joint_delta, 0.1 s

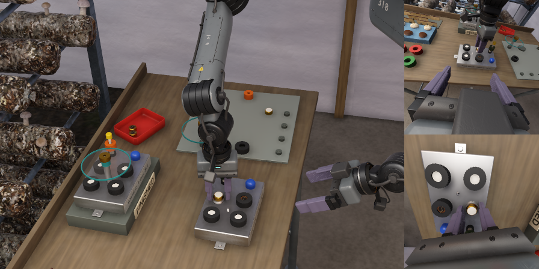R joints 63 29 -104 84 -60 -20 -107, 430 -162 60, 0 0 -100, 94 -35 0, 34. L joints 23 41 -109 120 52 -30 21, 277 11 162, 66 -56 -50, -64 -77 0, 94. Torso joints 638. Base. Camera 798 893 1111, -24 -75 -61, -94 33 -5

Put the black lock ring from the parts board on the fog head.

R502502501504497500502500 B500500500
